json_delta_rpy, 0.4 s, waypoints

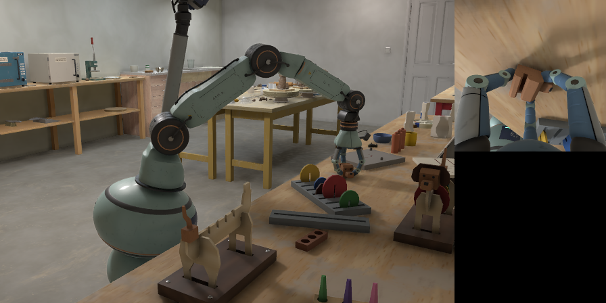R 557 182 20, 0 0 -100, 5 -100 0, 41, tips 0 -35 146, 23 15 145, -21 12 144. Base. Camera 254 -1340 452, -8 97 -23, 100 8 0

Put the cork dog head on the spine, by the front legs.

{"arm": {"position": {"x": 0.6, "y": -0.3, "z": 5.5}, "grip": 0.18, "thumb": {"thumb_x": 0.0, "thumb_y": 27.1, "thumb_z": -10.8}, "index": {"index_x": -29.1, "index_y": -19.4, "index_z": -19.0}, "middle": {"middle_x": 26.1, "middle_y": -14.8, "middle_z": -16.0}}, "base": {"forward": -0.1, "left": 0.2, "turn_left": 0.0}}
